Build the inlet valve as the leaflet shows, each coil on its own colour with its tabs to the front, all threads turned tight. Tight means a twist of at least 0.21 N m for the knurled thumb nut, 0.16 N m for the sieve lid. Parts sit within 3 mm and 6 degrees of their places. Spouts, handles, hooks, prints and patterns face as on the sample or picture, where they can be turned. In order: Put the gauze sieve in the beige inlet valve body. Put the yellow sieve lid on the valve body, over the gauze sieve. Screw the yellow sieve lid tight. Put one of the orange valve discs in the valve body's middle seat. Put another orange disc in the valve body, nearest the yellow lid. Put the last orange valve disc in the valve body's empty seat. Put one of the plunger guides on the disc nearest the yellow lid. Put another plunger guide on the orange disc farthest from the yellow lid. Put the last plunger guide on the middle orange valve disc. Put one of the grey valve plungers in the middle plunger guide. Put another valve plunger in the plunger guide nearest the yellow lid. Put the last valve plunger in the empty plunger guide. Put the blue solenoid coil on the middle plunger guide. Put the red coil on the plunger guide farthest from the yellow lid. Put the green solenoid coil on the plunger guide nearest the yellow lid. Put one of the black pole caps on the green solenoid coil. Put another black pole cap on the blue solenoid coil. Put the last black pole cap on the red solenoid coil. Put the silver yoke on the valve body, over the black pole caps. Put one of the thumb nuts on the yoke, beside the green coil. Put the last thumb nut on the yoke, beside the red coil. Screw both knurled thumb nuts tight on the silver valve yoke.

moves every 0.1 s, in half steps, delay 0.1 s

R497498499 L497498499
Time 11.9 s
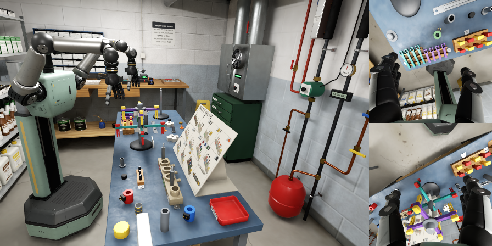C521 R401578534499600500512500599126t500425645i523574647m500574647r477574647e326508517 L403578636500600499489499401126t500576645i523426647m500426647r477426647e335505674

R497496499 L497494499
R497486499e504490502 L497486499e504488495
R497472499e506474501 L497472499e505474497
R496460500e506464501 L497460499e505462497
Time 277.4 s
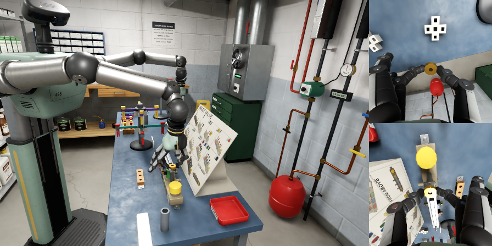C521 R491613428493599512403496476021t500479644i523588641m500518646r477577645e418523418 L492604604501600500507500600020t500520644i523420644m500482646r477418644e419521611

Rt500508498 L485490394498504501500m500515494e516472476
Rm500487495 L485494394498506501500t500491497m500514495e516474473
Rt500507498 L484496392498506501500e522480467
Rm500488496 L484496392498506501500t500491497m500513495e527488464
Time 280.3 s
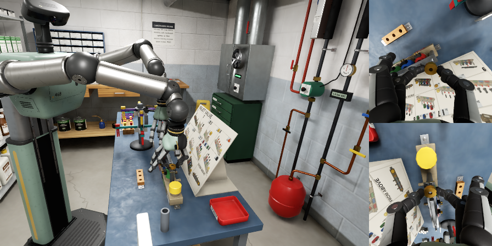C521 R491613428493599512403496476021t500479644i523588641m500518646r477577645e418522418 L477603477500600497527503596021t500521644i523423645m500482646r477420644e441509541

hold
L498498501
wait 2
R494498499500534500500
R494498499500566500500
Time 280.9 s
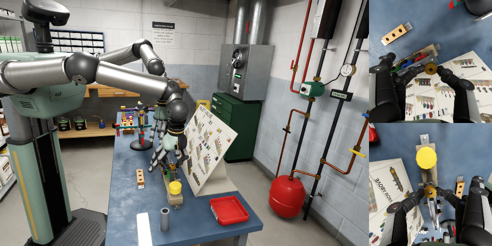C521 R491613428494599512402496480021t500479644i523588641m500518646r477577645e418522418 L477603477500600497527503596021t500521644i523423645m500482646r477420644e441509541

R494500499502578499500
R493500500502580499500
R493498500500578500500
R496500500500572500500
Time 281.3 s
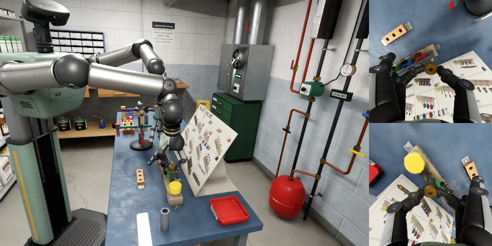C521 R491613428503599514411497545021t500479644i523588641m500518646r477577645e415525406 L477603477500600497527502596021t500521644i523423645m500482646r477420644e441509541

R496498500500546500500t500506498m500490496
hold
Rm500490497
Rm500489496
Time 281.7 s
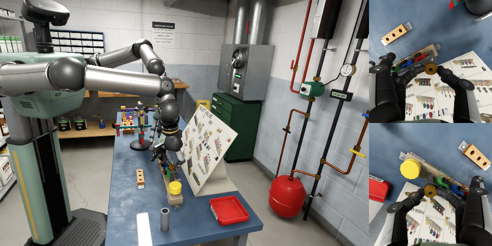C521 R491613428506599513421497562021t500479644i523588641m500519646r477577645e415526403 L477603477500600497527503596021t500521644i523423645m500482646r477420644e441509541

Rt500505499m500491497 L498500501
R496498500500498500500t500502499m500497499 L501510502501500502500
R496500500498494501500t500499500i500501500m500501500 L503520501
R497500502484484505500 L501522502
R498498504475470509500t500499500m500501500 L498518501
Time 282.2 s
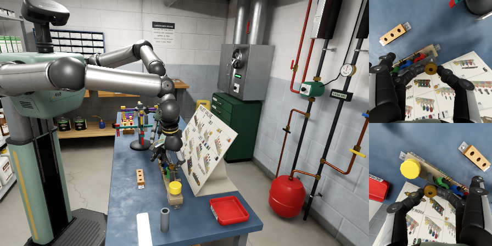C521 R491613428505599512420497560023t500479645i523588641m500519646r477577645e415526404 L478606477499600498527502596021t500521644i523423645m500482646r477420644e442510540

R500492507480442506500t500499500 L498514504
R499494506491418501500t500497500i500499501m500503500 L498510504
R496498500497408499500t500496500 L497508499
R495498496500406500500i500499501 L496506498
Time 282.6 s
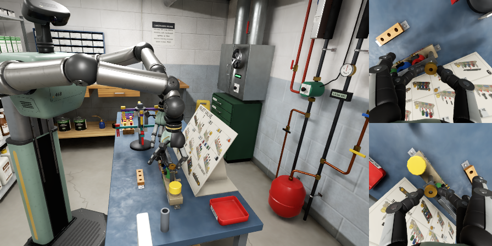C521 R491613429500600500403500523027t500477645i523588640m500522647r477577645e418523416 L478610477499600498527502596021t500521644i523423645m500482646r477420644e442512540

R496498498500406500500t500498500i500505496m500502500r500509495 L497506499
R497498502500404500500i500507495r500517491e501502506 L498506501
R495500503500404500500i500511491e504512507 L498510501
R496500500500404500500i500511492r500513492e503510505 L498510501t500490497m500515495
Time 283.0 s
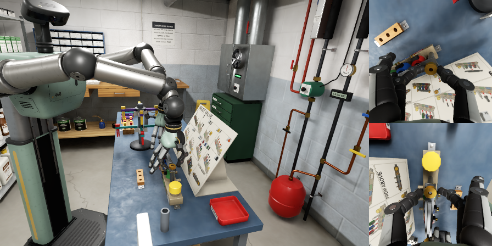C521 R491613428500600500417500445032t500474645i523590639m500524647r477589640e417520416 L478612477499600498527502596021t500521644i523423645m500482646r477420644e443514539

R497498499500406500500i500508494r500510492 L497506499
R496498500500406500500r500508493e504504510
R494498501500406500500i500504497e504512507 Lm500514495
R497500499500414500500i500504496 Lt500491497m500512495
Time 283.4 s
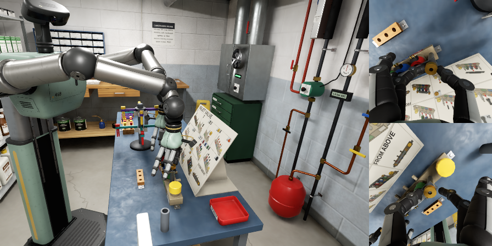C521 R491613428500600500474500403033t500474645i523598633m500524647r477600631e417520416 L478613477499600498527502596021t500521645i523423645m500483646r477420644e443515539

R497500499499446498500i500504496r500502499 Lm500511496
R497496502499482498500 Lt500492498
R496496500500498500500i500503498
Lm500510497
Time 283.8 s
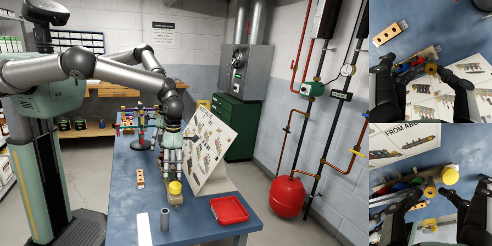C521 R491613428500600500507500400033t500474645i523599633m500524647r477603629e417518416 L478613477499600498527502596021t500521645i523423645m500483646r477420644e443515539

R497500499i500504496
Lt500492498m500509497
Rt500501500i500502498m500498500 L498500501498508501500t500493498
Rt500504500m500495500 L497500499498544501500m500508497
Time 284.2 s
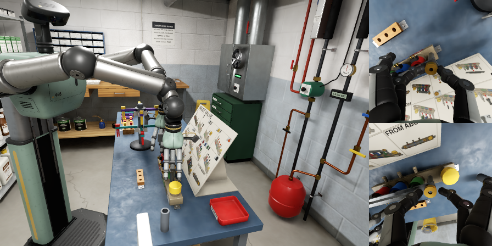C521 R491613428500600500507500400033t500474645i523602629m500524647r477603629e417518417 L478613477499600498527502596021t500522645i523423645m500483646r477420644e443515539

R497498499500502500500 L497500499500584500500t500494498e491480478
R497498499500506500500t500504500m500495500 L497500499500602500500m500507497
R496500500500516500500t500503499i500499501m500495498 L497500499500604500500
R496500500500550500500t500510497i500495504m500485494r500497503 L497500499500606500500t500493498m500509497e492490476
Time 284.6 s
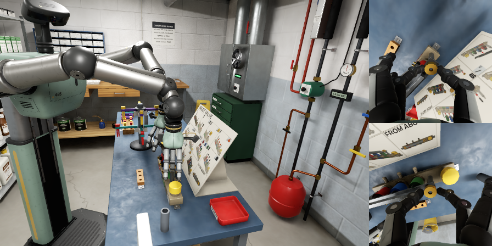C521 R491613428500600500505500400025t500477645i523603629m500520647r477603629e417519417 L478613477498600499572503570021t500522645i523423645m500483646r477420644e441511537

R496498500500584500500t500516494i500494505m500475489r500494505 L497498499501606502500t500491497m500512496e497502481
R496498500500598500500t500517494i500494505m500475489r500494505 L497500499499606503500t500490497m500515495
R496498500500598500500i500494505r500494505 L497500499498598501500e500504488
R496498500501600497500t500515494i500494505m500477490r500494505 L496498500500562500500
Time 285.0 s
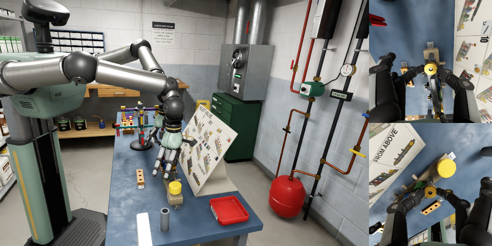C521 R491613428500600500445500417020t500480644i523597634m500518646r477597634e418524416 L478613477497600501599503488021t500520644i523423645m500482646r477420644e440508533

R496498500499600498500t500514495i500493505m500478491r500494505e504516507 L497498499500520500500m500514495
R496498500500600500500t500513495i500493504m500479492r500494504e504508514 L497500499
R496498500502600499500i500493504m500480492r500496503e504504514 Lt500492498m500513496
R496498500502602499500t500512496i500493504m500481493r500497502e503504508 Lt500493498m500512496
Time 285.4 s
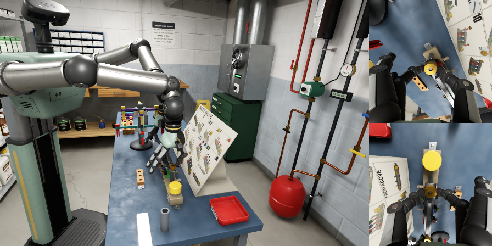C521 R491613428500600500403500478021t500480644i523589640m500518646r477590639e418525416 L478613477498600502595503470021t500520644i523423645m500482646r477420644e440508533

R497498499502600499500t500511496i500493504r500496502e504508510 L497498499500500500500
R497498499500598500500i500493504m500482493r500499501e503504512 Lt500494498m500511496
R496498500500592500500r500498501
R496498500499560498500t500510497i500496501m500483494r500497502 Lm500510497
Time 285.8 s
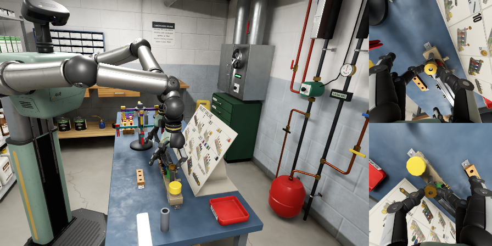C521 R491613428500600500414500550021t500480644i523581644m500518646r477588641e418525416 L478613477498600502595503470021t500521645i523423645m500482646r477420644e440508533

Rr500498501
R497498499500502500500i500498500r500498501
Rm500484494
Rt500509497r500498501
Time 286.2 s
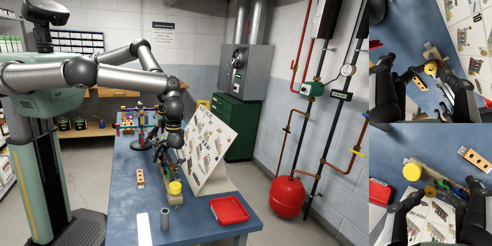C521 R491613428500600500424500565021t500480644i523577645m500519646r477585642e419526416 L478613477498600502595503470021t500521645i523423645m500482646r477420644e440508533

Rt500506498m500488496 L497500499t500496499m500507498
R496498500500498500500t500502499m500496499r500501500 L497500499500498500500t500499499m500503499
R496498500500494500500t500499500m500500501 L498500501500494500500t500501500m500499500
R496498500500484500500m500501500 L498498501498484497500
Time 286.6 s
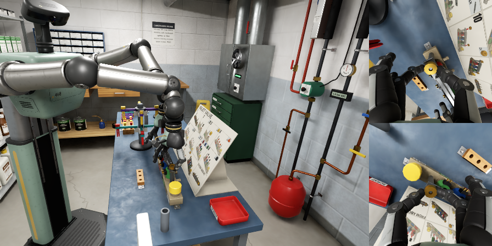C521 R491613428500600500422500563023t500479644i523577645m500520647r477586642e419526417 L478613477497600502596503472023t500522645i523423645m500481646r477420644e440508533

R496498500500468500500t500499500 L498496501499470494500t500501500m500499500
R496500500499442498500t500499500m500500499r500499500 L498496504500442496500t500501500
R496498500499416498500t500496500i500503499m500503499r500501499 L498496501499416498500t500504500i500498499m500497500r500499499
R496498500500406500500m500504500r500503498e500480514 L498498501499406498500t500504500m500496500
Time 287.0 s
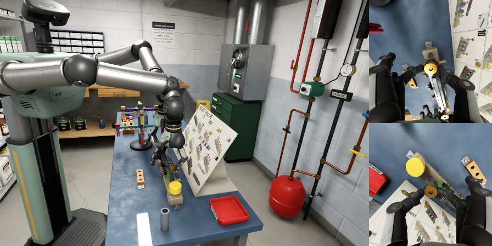C521 R491613428500600500406500534025t500478645i523577645m500521647r477584643e418524416 L478613477500600500600500505026t500523645i523423645m500479647r477420644e441510536

R497498502500404500500m500503500r500503498 L498498501501404497500t500504500
R496498500498404501500i500508496r500506496e502500511 L498498501502404499500t500501500i500491495m500498500r500491495
R496498500498404501500t500499500i500513493r500509494e505512508 L496498500500404500500i500484491r500485491e506522499
R496500500500404500500i500514492r500510493 L497500499499404498500r500484490e502508496
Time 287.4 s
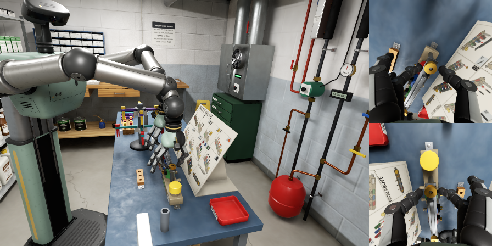C521 R491613428500600500411500454032t500475645i523586641m500524646r477591639e418520417 L478613477500600500564500577033t500526645i523414641m500476647r477412640e444516539

R496500500500404500500t500499500i500513491r500509493e503504508 L498498501499412498500i500489493r500487491
R494498499498406501500i500511492e504516507 L497496502500446500500i500491493r500492494
R497498502500404500500i500508494r500504496e505514508 L497498502500480500500i500492494r500496496
R498498501500404500500i500505496 Li500494495r500497497
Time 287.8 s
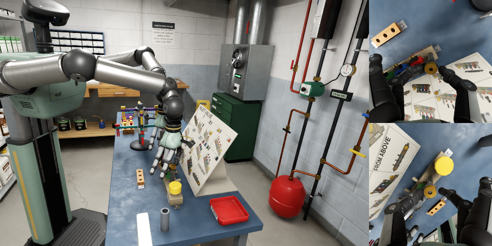C521 R491613428500600500455500411033t500474645i523599632m500524646r477598634e417520416 L478613477500600500527500596033t500526645i523402633m500476647r477400631e444517539

R497498499500410500500r500504496
R496498500498444501500r500504497
R496498500500480500500 Li500499499
hold
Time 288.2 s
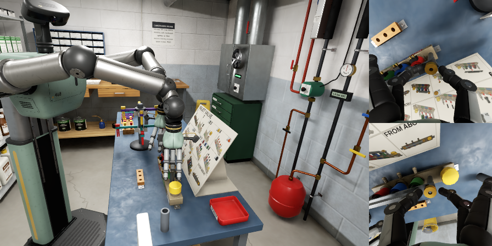C521 R491613428500600500507500400033t500474645i523602630m500525646r477598633e417518417 L478613477500600500526500596033t500526645i523398629m500476647r477398629e444517539

Rr500504496
hold
Rr500504497
Rr500502498
R493498500r500504496
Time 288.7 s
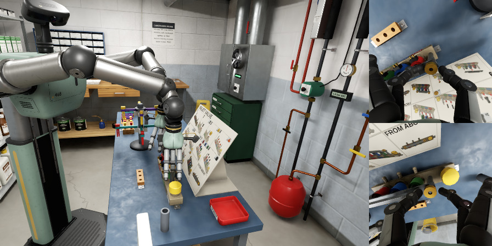C521 R491613428500600500506500400033t500474645i523602630m500525646r477600631e417518417 L478613477500600500526500596033t500526645i523398629m500476647r477398629e444517539

Rr500502498
hold
hold
R498498501t500503500m500497500 Lt500497500m500504500
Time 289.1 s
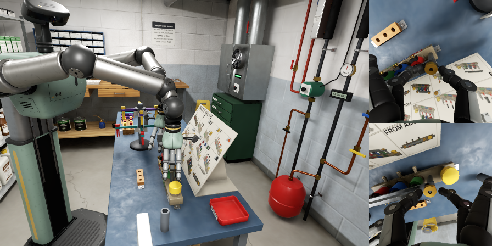C521 R490613428500600500506500400033t500474645i523602630m500525646r477603629e417517417 L478613477500600500527500596033t500526645i523398629m500476647r477398629e444517539

R498498501499502498500t500504500m500496500 L498498501500502500500t500495500m500505500
R498498501499506498500t500504500m500496500 L498498501500506500500m500505500
R497498499500516500500t500504500m500496500 L498498501500516500500t500499500m500502500
R496500500500548500500t500507498i500499501m500489497r500498502 L497500502500550500500t500494498i500502502m500510497r500502502
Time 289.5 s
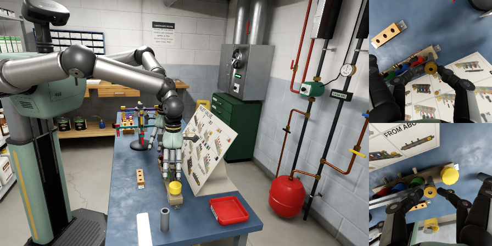C521 R491613428500600500503500400026t500477645i523602630m500521646r477603629e417517417 L478613477500600500530500595025t500523645i523398629m500480647r477398629e444517539

R496500500500582500500t500516494i500496503m500476490r500494505 L498500501500584500500t500488496i500504504m500519493r500506505
R496498500500598500500t500517493i500493506m500474488 L498498501500598500500t500485495i500506505m500522491e491476482
R496498500502602499500t500517493i500493505r500494505 L498498501501602502500t500487495i500506505r500506505
R496498500502600499500t500517494i500494505m500475489r500494505 L498498501501602502500t500487496i500506505r500506505
